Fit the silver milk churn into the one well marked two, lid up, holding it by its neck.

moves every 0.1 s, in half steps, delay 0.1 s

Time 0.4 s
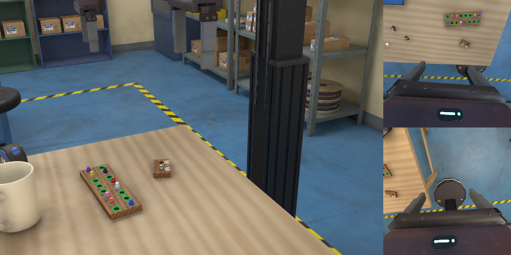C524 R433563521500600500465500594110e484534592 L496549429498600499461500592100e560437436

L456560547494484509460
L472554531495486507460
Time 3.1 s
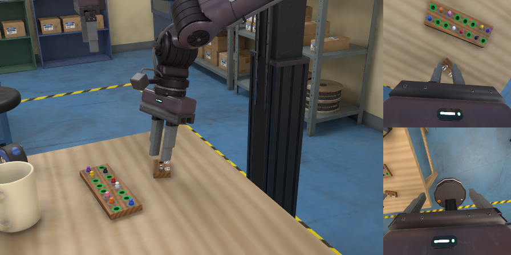C524 R433563521500600500465500594110e484534592 L480603444482597482429500571024e563503445

L500520502
L502510502
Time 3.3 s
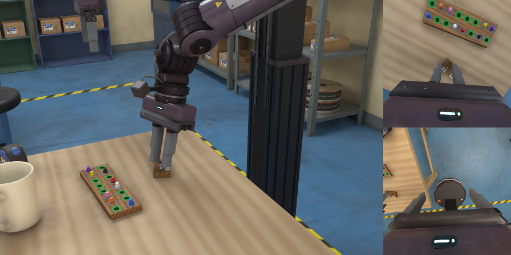C524 R433563521500600500465500594110e484534592 L480607444482597482429500571024e562505446

hold
hold
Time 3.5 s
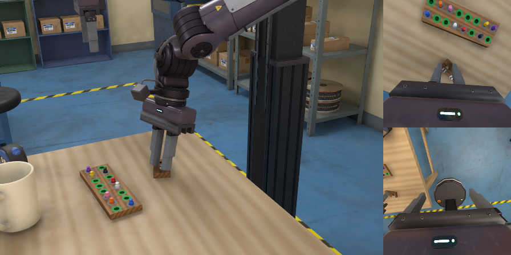C524 R433563521500600500465500594110e484534592 L480607444482597482429500571024e562506447

hold
L500498502500500500476
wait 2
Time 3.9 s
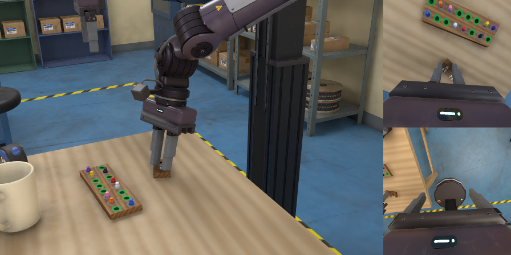C524 R433563521500600500465500594110e484534592 L480607444482597482429500571024e562506447

hold
hold
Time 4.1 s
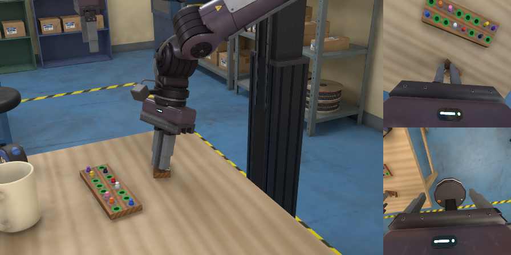C524 R433563521500600500465500594110e484534592 L479607444482597482429500571006e562506447

hold
hold
L502494502
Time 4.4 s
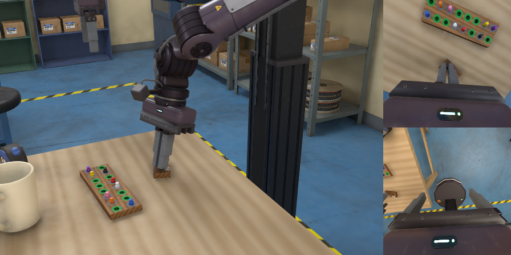C524 R433563521500600500465500594110e484534592 L479607444482597482429500571005e562506447

L502488502
L502484500
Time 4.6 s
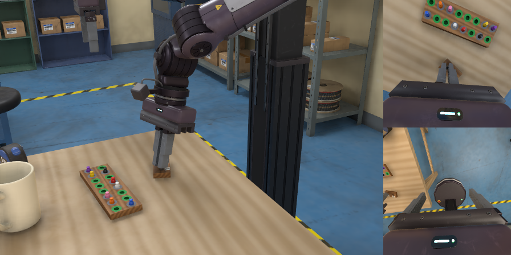C524 R433563521500600500465500594110e484534592 L479607444482597482429500571005e562506447

L502482502
L500484508495500503500
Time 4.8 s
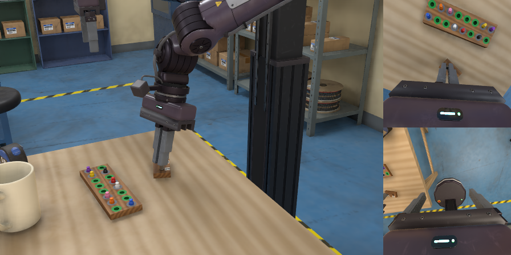C524 R433563521500600500465500594110e484534592 L479605444482597482429500571005e562505446

L501488516490502508500
L500494531485502515500
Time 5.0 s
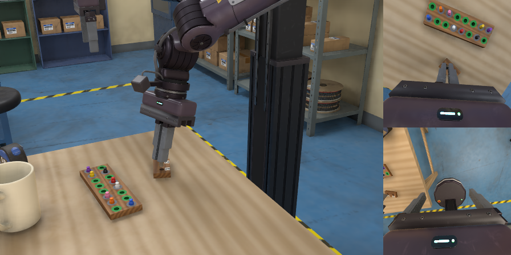C524 R433563521500600500465500594110e484534592 L479604445480596480429500571005e563504446

L499498538482500521500
L502502533482500519500
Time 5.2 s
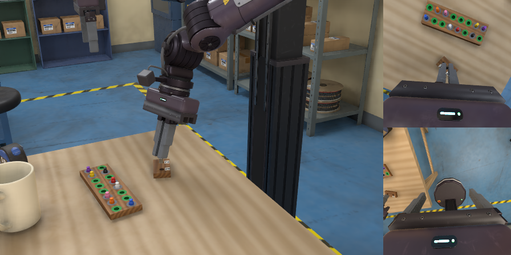C524 R433563521500600500465500594110e484534592 L479603448474593474430500571005e565502446

L502506521485500515500
L502504511
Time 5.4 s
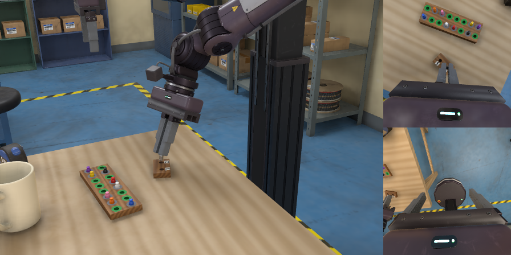C524 R433563522500600500465500594110e484534592 L479604451468589468430500571005e567502446

L501500504497500504500
hold
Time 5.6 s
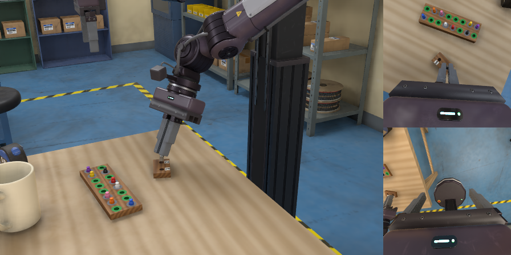C524 R433563521500600500465500594110e484534592 L479604452466588466430500571005e567502446

hold
L502502502
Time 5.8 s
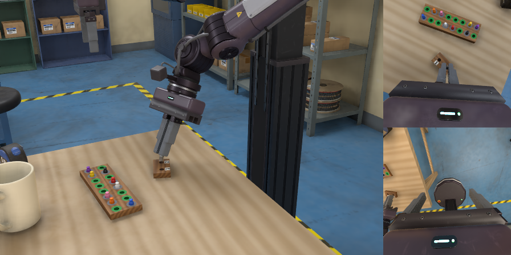C524 R433563521500600500465500594110e484534592 L479604452466588466430500571005e567502447

L502506502
L501504504
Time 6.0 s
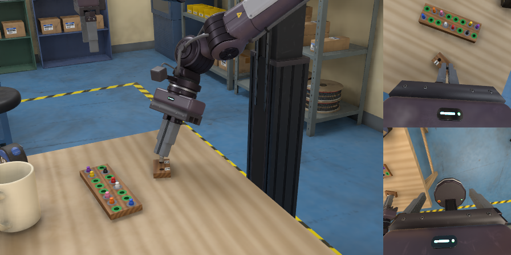C524 R433563521500600500465500594110e484534592 L479605452466588466430500571005e567502447

L503502505500500498500
L501502504508500491500
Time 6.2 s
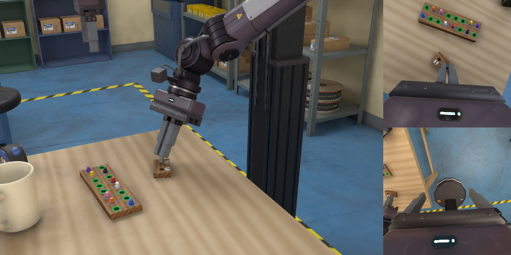C524 R433563521500600500465500594110e484534592 L480606452466588466430500571005e567503447

L498502502515500485500
L496504497520500479500
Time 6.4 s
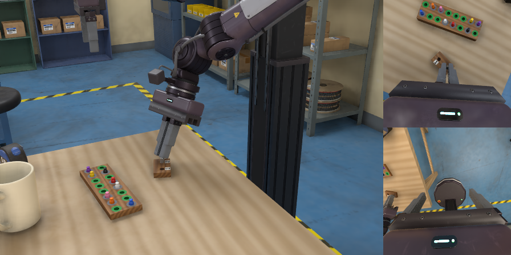C524 R433563522500600500465500594110e484534592 L479606452469590470430500571005e566503447

L498504498523500478500
L502504500515498485500
